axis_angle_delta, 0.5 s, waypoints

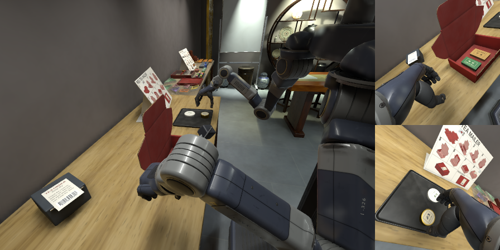R 468 -407 890, 0 0 -100, 99 -16 0, 75, tips 15 2 124, 21 92 125, 4 92 125, -13 92 122, -28 92 108. L 462 305 952, -8 -24 -97, -94 33 0, 38, tips 15 -20 124, 21 -73 125, 4 -74 126, -13 -74 122, -27 -76 109. Base. Camera 334 584 1317, 21 -84 -49, -97 -22 -4

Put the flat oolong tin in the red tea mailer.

right position: 0.0 -0.1 -0.9; rotation: -0.99 0.12 0.00 0.5; gripper: 7.5; thumb: 0.0 0.1 0.0; index: 0.0 0.0 0.0; middle: 0.0 0.0 0.0; ring: 0.0 0.0 0.0; little: 0.0 0.1 0.0
left position: 0.0 0.0 0.0; thumb: 0.0 0.0 0.0; index: 0.0 0.0 0.0; middle: 0.0 0.0 -0.1; ring: 0.0 0.1 0.0; little: 0.0 0.0 0.0
